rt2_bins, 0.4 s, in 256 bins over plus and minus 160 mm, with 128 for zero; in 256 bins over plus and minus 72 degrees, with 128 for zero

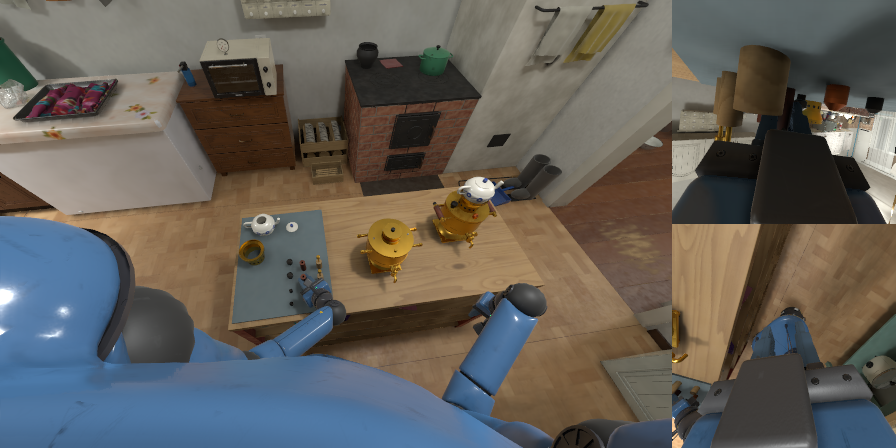R 386 -364 170, 7 -3 -100, -52 -85 -1, 32. L 412 225 42, 53 68 -50, -79 62 1, 21. Base. Head 14 56. Camera 99 18 945, 55 14 -83, 25 -97 0

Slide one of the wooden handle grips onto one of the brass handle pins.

0 128 128 128 128 128 128 169 129 126 161 125 132 127 255 128 128 128 128 128
